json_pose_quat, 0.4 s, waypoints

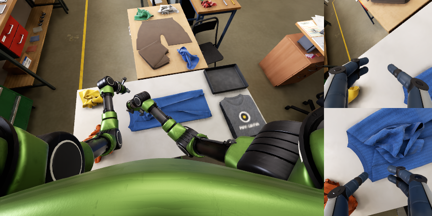R 428 177 138, -2 1 -100, -13 -99 -1, 42, tips 0 -30 145, 12 29 147, -12 29 146. L 640 290 156, 62 11 -78, -39 -82 -42, 42, tips 0 30 145, 12 -29 147, -12 -29 146. Base. Head -1 66. Camera 93 0 980, 40 -1 -92, -2 -100 0
{"right": {"position": [0.428, 0.177, 0.138], "rotation": [0.007, -0.998, 0.065, 0.009], "gripper": 0.042, "thumb": [0.000, -0.030, 0.145], "index": [0.012, 0.029, 0.147], "middle": [-0.012, 0.029, 0.146]}, "left": {"position": [0.640, 0.290, 0.156], "rotation": [0.148, -0.905, 0.262, -0.300], "gripper": 0.042, "thumb": [0.000, 0.030, 0.145], "index": [0.012, -0.029, 0.147], "middle": [-0.012, -0.029, 0.146]}, "base": [0.000, 0.000, 0.000], "head": [-0.023, 1.156]}

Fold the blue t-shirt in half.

{"right": {"position": [0.386, 0.208, 0.101], "rotation": [0.004, -1.000, 0.011, 0.007], "gripper": 0.043, "thumb": [0.000, -0.031, 0.145], "index": [0.012, 0.030, 0.146]}, "left": {"position": [0.598, 0.286, 0.103], "rotation": [0.078, -0.981, 0.062, -0.169]}}
